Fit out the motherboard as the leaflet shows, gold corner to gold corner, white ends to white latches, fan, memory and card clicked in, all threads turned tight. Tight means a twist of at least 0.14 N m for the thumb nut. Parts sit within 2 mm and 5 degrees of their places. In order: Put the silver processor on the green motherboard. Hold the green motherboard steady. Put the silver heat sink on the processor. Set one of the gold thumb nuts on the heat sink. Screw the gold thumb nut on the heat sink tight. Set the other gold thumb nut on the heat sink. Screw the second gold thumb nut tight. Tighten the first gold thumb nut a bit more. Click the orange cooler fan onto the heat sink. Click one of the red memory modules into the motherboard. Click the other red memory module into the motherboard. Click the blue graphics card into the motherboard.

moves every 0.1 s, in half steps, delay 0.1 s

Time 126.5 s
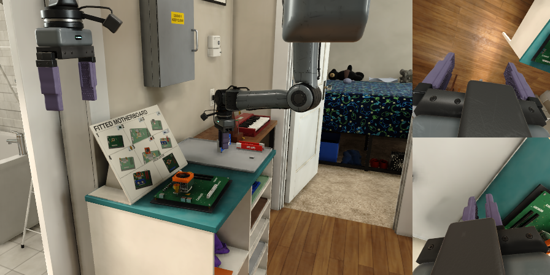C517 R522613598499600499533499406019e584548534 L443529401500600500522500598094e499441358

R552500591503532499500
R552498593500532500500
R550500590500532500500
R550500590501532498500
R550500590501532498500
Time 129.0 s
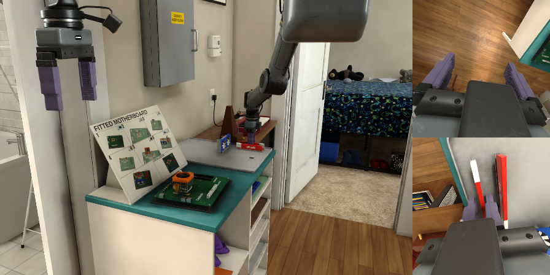C517 R557631656500600500460500408019e566540575 L443529401500600500522500598094e499441358

hold
R501500498500500500481
hold
hold
hold
hold
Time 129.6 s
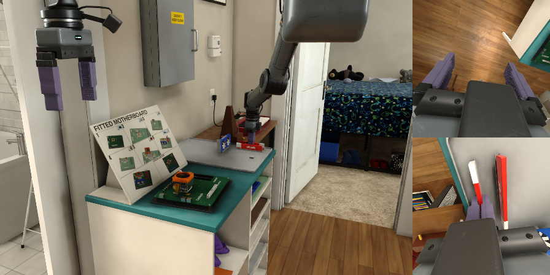C517 R557631656500600500460500408006e566540575 L443529401500600500522500598094e499441358

R500500500
R500498500
R500482500
R497462495500496500500
R485450476500478500500
R471448455500458500500
R457466431500442500500
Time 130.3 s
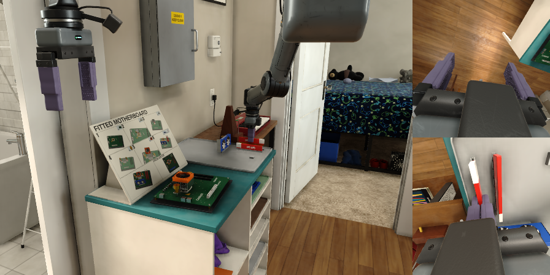C517 R555622653500600501471501404006e569544565 L443529401500600500522500598094e499441358

R447486417498428499500
R443498410497422501500
R443500412499422502500
R445502410500424500500
R445502410498422499500
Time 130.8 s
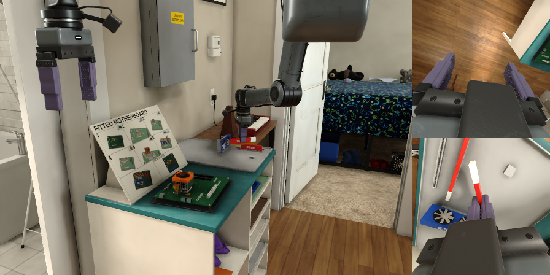C517 R540619630500600501539501408006e576548546 L443529401500600500522500598094e499441358

R445500412497422501500
R444500414499424502500
R444500414500424500500
R445500412500424500500
R444500414499424502500
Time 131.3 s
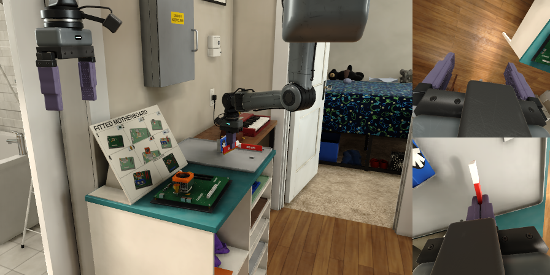C517 R525619605500600500591500459006e584548537 L443529401500600500522500598094e499441358

R445502412497424501500
R445500412498424499500
R444500414500424500500e508500520
R444500414500422500500
R444500414498424499500
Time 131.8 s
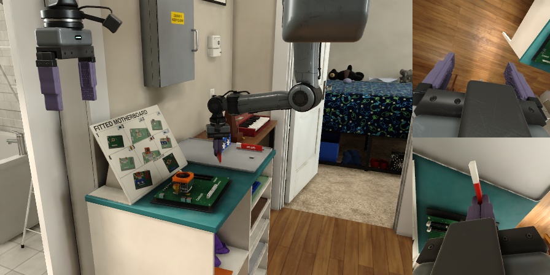C517 R510619580500600501595499531006e588548540 L443529401500600500522500598094e499441358

R442500414497424501500
R442500414497424501500
R447502417500428500500
R451504425500432500500
R464512444500448500500
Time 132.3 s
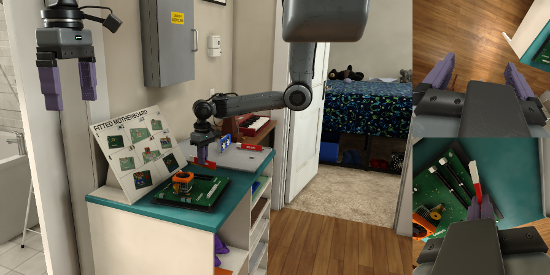C517 R495619556500600500550499586006e580548546 L443529401500600500522500598094e499441358

R475518462498468499500
R489514482498484499500
hold
hold
hold
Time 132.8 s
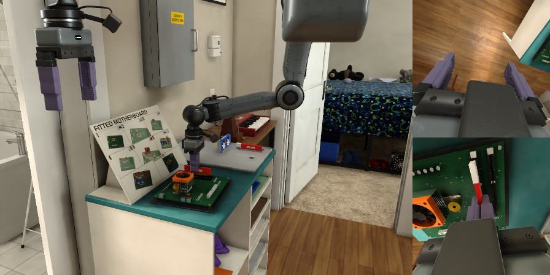C517 R491622549501600500530500595006e576548547 L443529401500600500522500598094e499441358

R498498499
hold
hold
hold
R499510502
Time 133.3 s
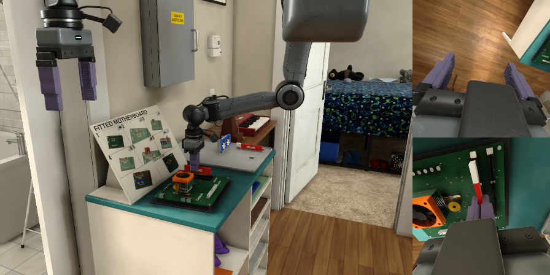C517 R490622549501600500530500595006e576548547 L443529401500600500522500598094e499441358

R501518503501500503500
R501518503
R502514501
R500508500500500500500
hold
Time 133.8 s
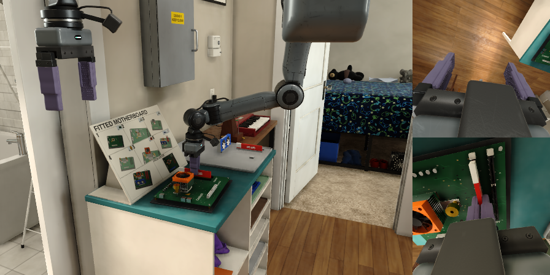C517 R490626549500600500530500595006e576547550 L443529401500600500522500598094e499441358

hold
R500508500
R500514500
R502520501
R502524501
R502524501
hold
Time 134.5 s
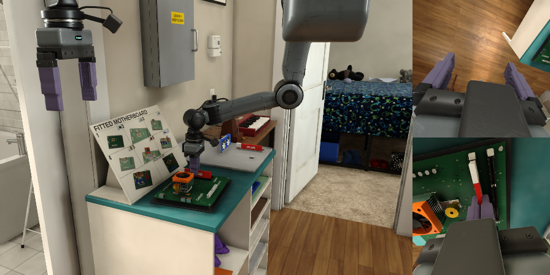C517 R490626549500600500530500595006e576547550 L443529401500600500522500598094e499441358

hold
R502518501
R502512501
R502504501
R502498501
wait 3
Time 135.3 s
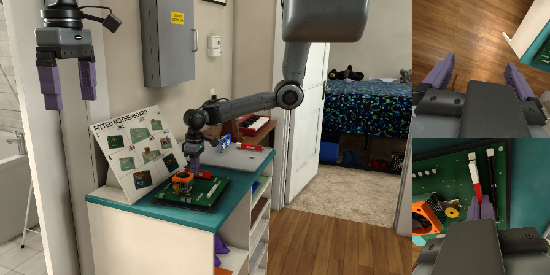C517 R490626549500600500530500595006e576548550 L443529401500600500522500598094e499441358

R500498500500500500513
hold
hold
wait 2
R500500500
R500498500
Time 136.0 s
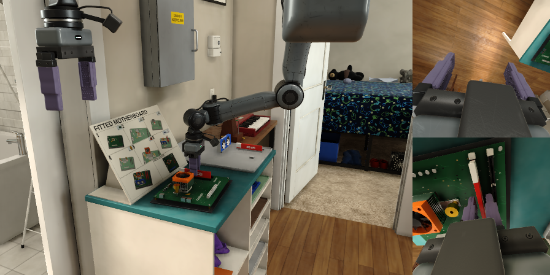C517 R490626549500600500530500595019e576547549 L443529401500600500522500598094e499441358

R500484500
R502468501
R503460503
R506462513
R523470539
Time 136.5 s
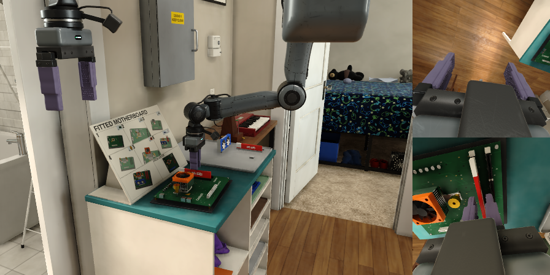C517 R491617551500600500530500595019e578548545 L443529401500600500522500598094e499441358

R544482565500502500500
R557492582
R559498584500502500500
R558500586
R559500589501504498500
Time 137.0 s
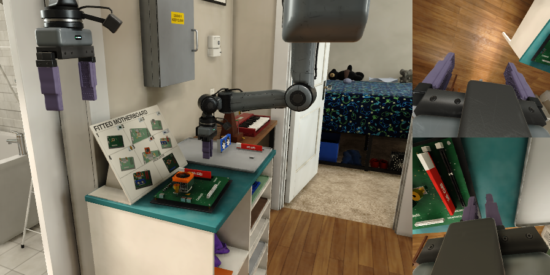C517 R504615570499600500532501595019e585548542 L443529401500600500522500598094e499441358

R559500589
R559500589e498500508
R560500587500502500500
R557500588500504500500
R558500586
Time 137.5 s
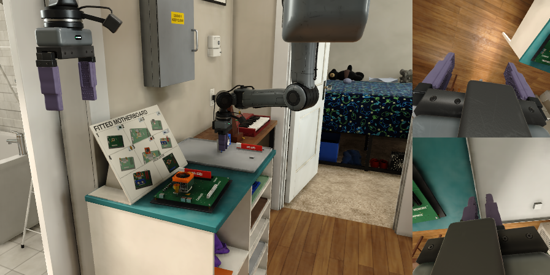C517 R522615597499600499535501594019e584548542 L443529401500600500522500598094e499441358

R559500589503502499500
R559500589
R559498589500504500500
R558498586500504500500
R558500586
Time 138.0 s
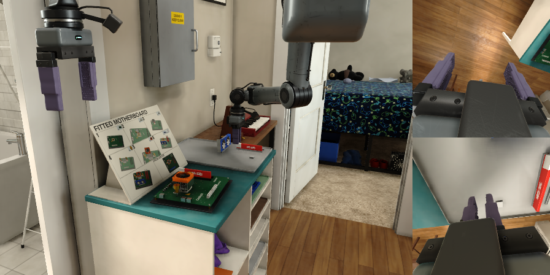C517 R536615619499600499537501593019e582547549 L443529401500600500522500598094e499441358

R559500589501502498500
R558502586
R552510578502502501500
R546522566502504501500
R532534544
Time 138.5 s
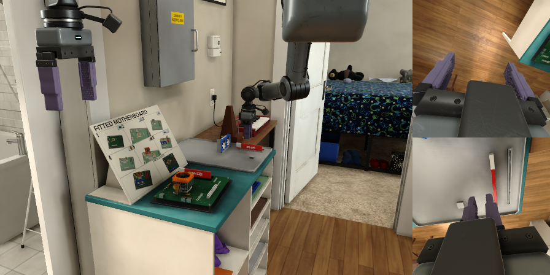C517 R552617642500600500538500592019e585544567 L443529401500600500522500598094e499441358

R515538524
R508526509
hold
hold
hold
hold
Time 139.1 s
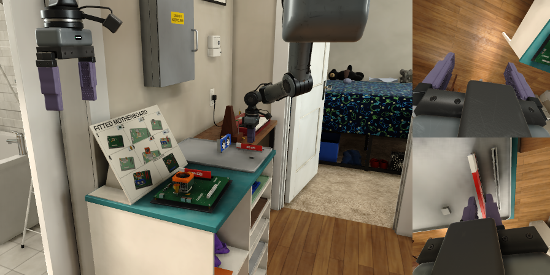C517 R555623647500600500539500592019e589540574 L443529401500600500522500598094e499441358

hold
R493516502
R488532504
R490536505
R497532503
R503520499
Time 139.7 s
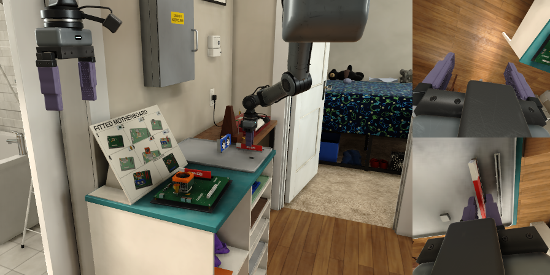C517 R553629648500600500539500592019e589539577 L443529401500600500522500598094e499441358

hold
R500500500
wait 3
R500500500500500500481
hold
hold
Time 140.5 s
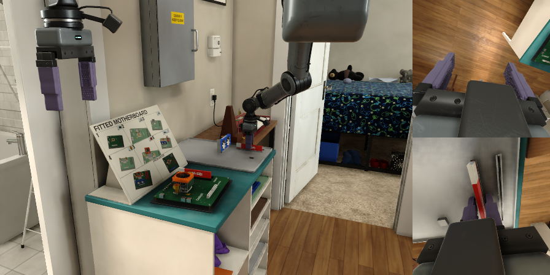C517 R553631647500600500539500592013e589539578 L443529401500600500522500598094e499441358

hold
hold
hold
R500490500
R498474499
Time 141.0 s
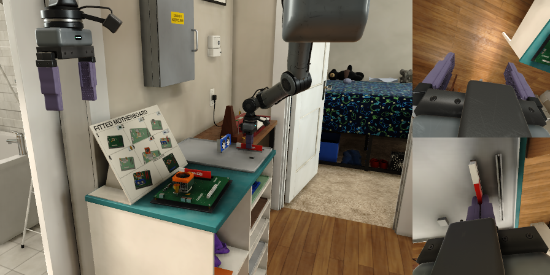C517 R554630648500600500539500592006e589539577 L443529401500600500522500598094e499441358

R491456489
R478444470498498499500
R465452446
R452472429500498500500
R445490417500498500500
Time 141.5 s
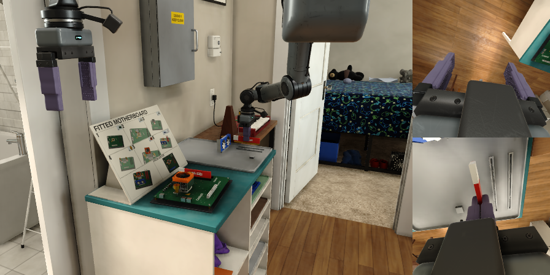C517 R546618637500600501538500592006e586544565 L443529401500600500522500598094e499441358

R443498412498498499500
R442500414498498499500
R441500416500496500500
R442500414
R442500414500498500500
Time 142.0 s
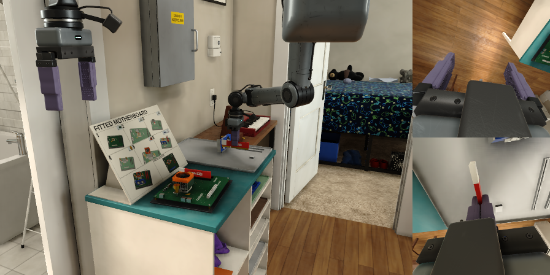C517 R531618613500600501536499593006e585547550 L443529401500600500522500598094e499441358

R442502414498498499500
R441500416497496501500
R441500416
R441500416500498500500
R442500414500498500500
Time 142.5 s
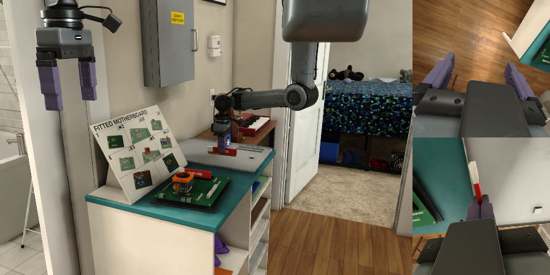C517 R516618591500600500534500594006e586548544 L443529401500600500522500598094e499441358

R441500416500496500500
R443500416
R443500416499498502500
R445502419499498502500
R447504424
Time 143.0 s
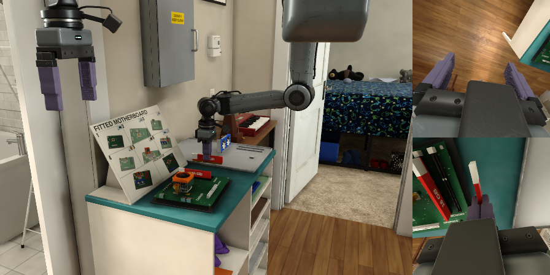C517 R499618565500600500531500595006e583548545 L443529401500600500522500598094e499441358

R459512440500498500500
R473520460
R488520479
hold
hold
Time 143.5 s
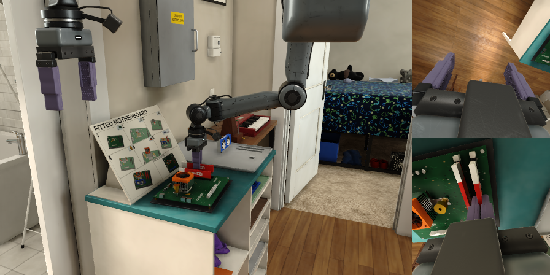C517 R492622555500600500531500595006e578548547 L443529401500600500522500598094e499441358

hold
R500500500
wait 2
R500508500
R499518502
R499518502
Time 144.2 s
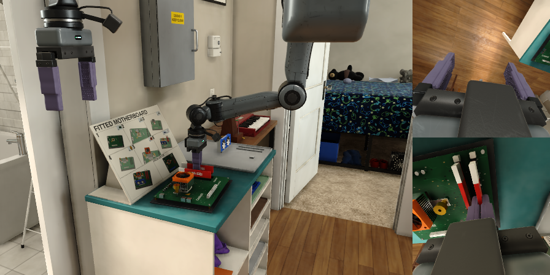C517 R492624556500600500531500595006e578548548 L443529401500600500522500598094e499441358

R498512499
R500508500
hold
hold
R500508500
R500514500e494500511
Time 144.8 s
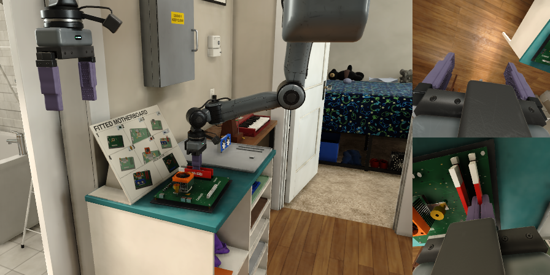C517 R492626556500600500530500595006e577547549 L443529401500600500522500598094e499441358

R500520500e494500513
R500524500e494500513
R500524500
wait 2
R500518500
R500512500
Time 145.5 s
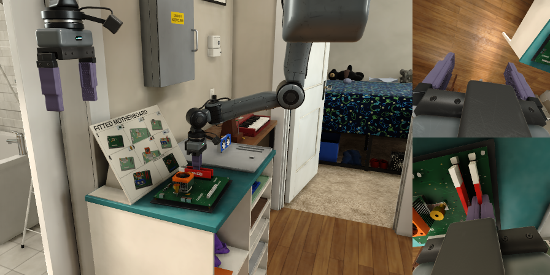C517 R492626556500600500530500595006e577547549 L444529401500600500522500598094e499441358

R500504500
R500498500
hold
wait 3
R500498500498500499513
hold
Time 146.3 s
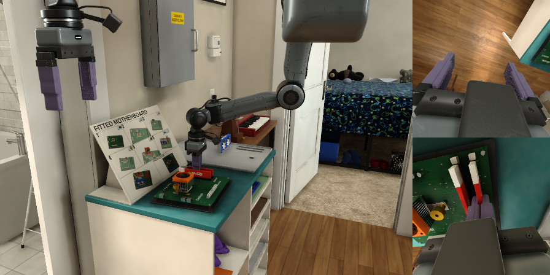C517 R492626556500600500531500595006e577548549 L443529401500600500522500598094e499441358

R500498500500500500500
hold
R500500500
hold
R500492500
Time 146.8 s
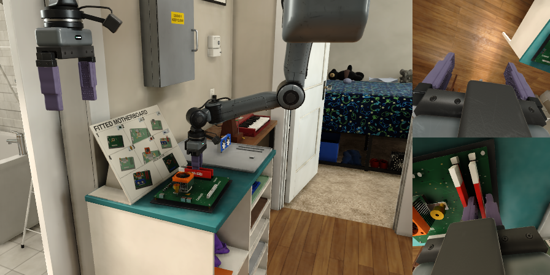C517 R492626556500600500530500595019e577548549 L443529401500600500522500598094e499441358

R500478500
R500468500
R500468500
R500478500
R501490498
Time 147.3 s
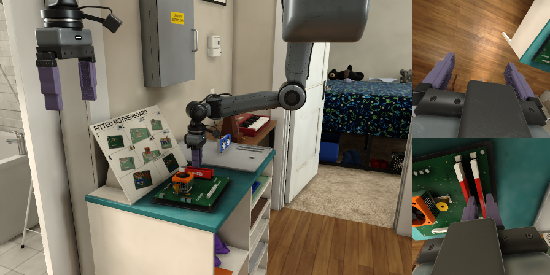C517 R492619556500600500530500595019e578548545 L443529401500600500522500598094e499441358

hold
hold
hold
R504482514500494500513
R511466531500486500500
R521472559500474500500
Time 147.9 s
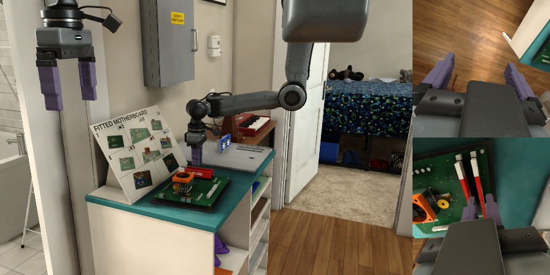C517 R492617557500600500529500596019e579548544 L443529401500600500522500598094e499441358

R527484585500462500500
R531492599500458500500
R532498601500456500500
R534500602501456498500
R533498604503456499500
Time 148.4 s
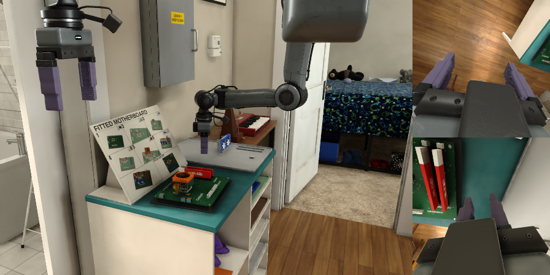C517 R501612582500600499490501600032e575548546 L443529401500600500522500598094e499441358

R534498602502456501500
R536500602500456500500e485488566
R534500602500454500500e490484581
R533498604500456500500e498482577
R534500602501456498500e503478575
